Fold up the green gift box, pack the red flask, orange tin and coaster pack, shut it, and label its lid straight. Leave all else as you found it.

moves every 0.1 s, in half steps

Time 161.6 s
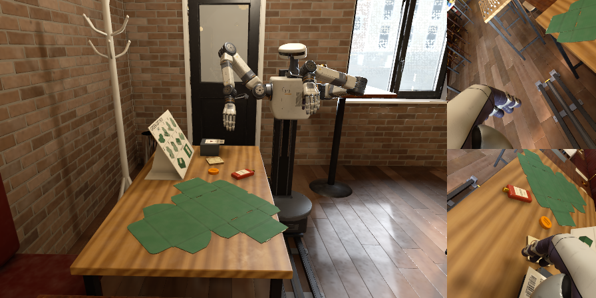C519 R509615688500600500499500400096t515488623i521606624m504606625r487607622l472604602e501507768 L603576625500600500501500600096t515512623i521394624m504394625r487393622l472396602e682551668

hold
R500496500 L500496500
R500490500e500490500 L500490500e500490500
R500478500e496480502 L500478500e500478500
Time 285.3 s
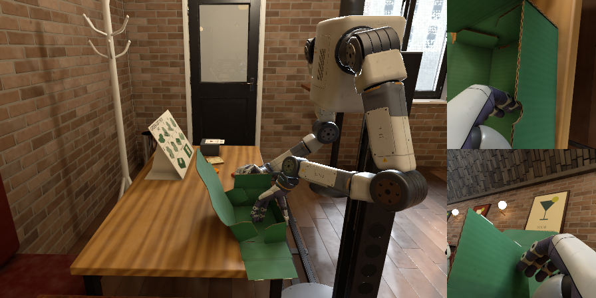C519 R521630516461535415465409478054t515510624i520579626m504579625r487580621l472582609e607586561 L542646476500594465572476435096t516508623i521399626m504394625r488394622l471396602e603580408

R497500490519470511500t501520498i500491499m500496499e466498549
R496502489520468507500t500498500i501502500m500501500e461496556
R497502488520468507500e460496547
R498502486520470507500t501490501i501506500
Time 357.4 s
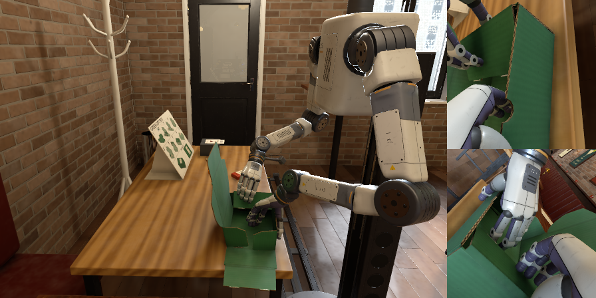C519 R522637501471593477490473404046t516516624i521578626m504577625r488574622l472576609e600578579 L536649467486596475558488419096t516508623i521392623m504393625r488394622l471396602e596578390

Rt500504500i500498500
Rt500502500i500499500m500501500
Rt500501500 Lm510489499
Ri500500499
Lm510489500
Rt500504500i500499500
Rt500506500i500498501m500499500
Rt500507500i500497501
Rt500507499i500497500
Rt500505500
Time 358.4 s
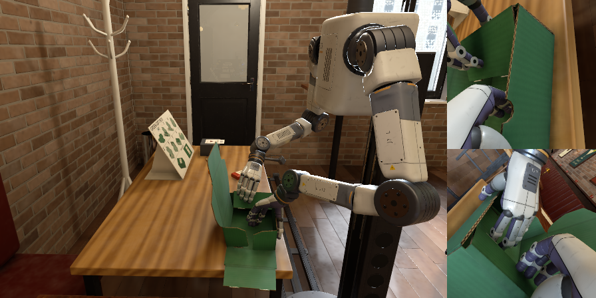C519 R522637501471593477490473404047t516516624i521578625m504577625r488574622l472576609e600578579 L536649467486596476557488419096t516508623i522392623m504394625r488394622l471396602e596578390

Rt500503500i500498500m500501500 Lm510488499
R494510501504500501500t500506500i500496500m500500499 Li501496498
R494514501509502504500t500507499i500497500
R493518500515502506500
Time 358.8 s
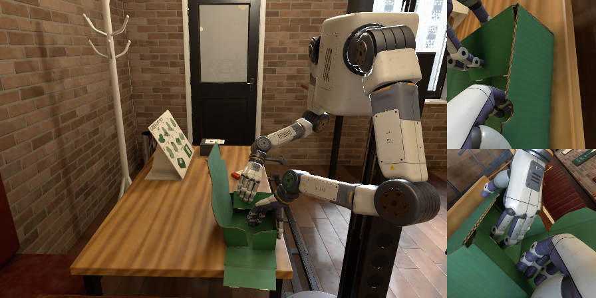C519 R522637501468593481490477403046t516517624i521578625m504577624r488574622l472576609e601578578 L536649467486596476557488419096t516508623i522392623m504394625r488394622l471396602e596578390

R492520501518502509500 Li500497498
R492520501516502509500t500505500i500497500m500500501
Rt500504500i500495500
hold
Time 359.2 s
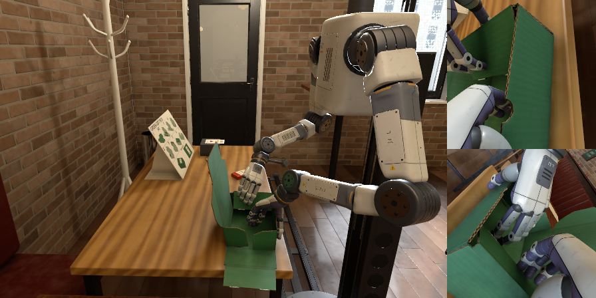C519 R522638501463592488490483402047t516516624i520580625m504577625r488574622l472576609e603579576 L536649467486596476557488419096t516508623i521392623m504394625r488394622l471396602e596578390

hold
Lm511488498
hold
hold
hold
Li501497498m511489499
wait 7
Lm512489499
Lm512489499
Lm512490500
hold
Li502497498
hold
Li501497498
hold
hold
hold
hold
Rt499505499
hold
hold
hold
hold
Lm513489499
Ri501495500
R492510507496500495500i501496500
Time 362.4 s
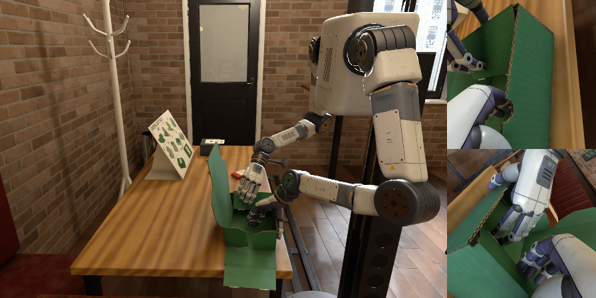C519 R522638501463592488491483402047t516516624i520579625m504577625r488574622l472576609e603579576 L536649467486596475557488419096t516508623i521392623m504394625r488394622l471396602e596578390

R494504508484498488500
R496496509476496485500t500502500i500498500
R497488508472494484500t500499500i499500500
R498486509468494486500t501497500i499503500m500502500r500503500l500503500
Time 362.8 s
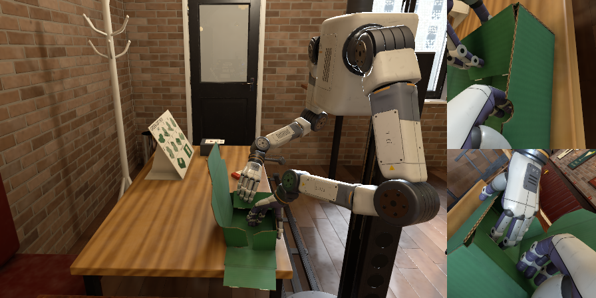C519 R522637501472592473491469405048t515515624i520579626m504577625r488574622l472576609e599577581 L536649467486596476557488419096t516508623i522393624m504394625r488394622l471396602e596578390

R499488512467496488500t501501500i500501500m500501500r500501500l500501500 Li500496498
R499490512466498492500t501500500i500502500m500502500r500502500l500502500
R499494514465500494500 Lm512488499
R498496516462500494500
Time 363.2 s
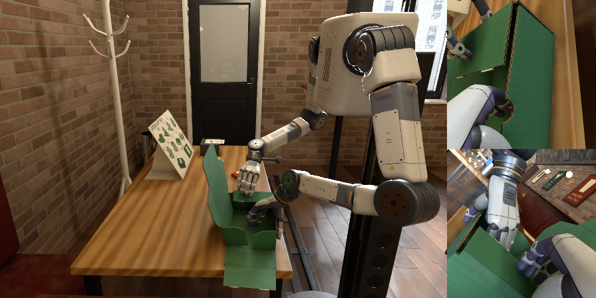C519 R523633503478584450490447416053t516513624i520582626m504579625r488576622l472578610e600577581 L536649467486596476557488419096t516508623i521393623m504394625r488394622l471396602e596578390

R498496516461500496500t500501500i500499500
R498496516461500496500t500502500i500498500m500499500 Li500496498
R498496516461500496500
R496498515465504497500t501503500
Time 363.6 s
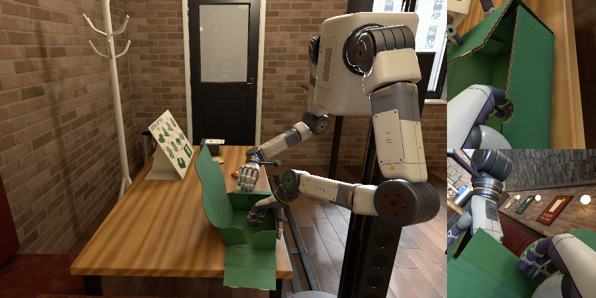C519 R524631505480567429489426434052t516513624i520581626m504579625r488577622l472579610e601580575 L536649467486596476557488419096t516508623i521392623m504394625r488394622l471396602e596578390

R498500513470512497500t501503500i500499500r500499500l500499500
R499500512474520495500t501504500
R502502511478526496500
R500502510481530496500 Lm512487498
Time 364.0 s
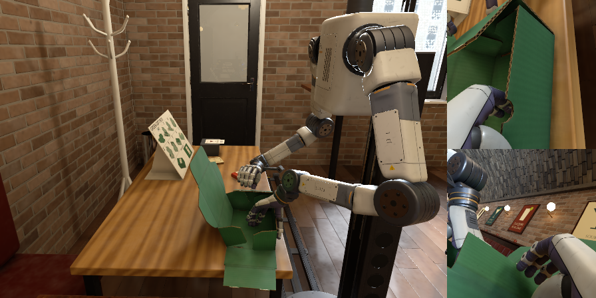C519 R524630507471552420480415452050t516514624i520580626m504579625r488576622l472578610e605582568 L536649467486596476557488419096t516508623i521392623m504394625r488394622l471396602e596578390

R500504510481532496500
R500504510479534495500
R500502510479534495500t501502499
R498502509480532493500
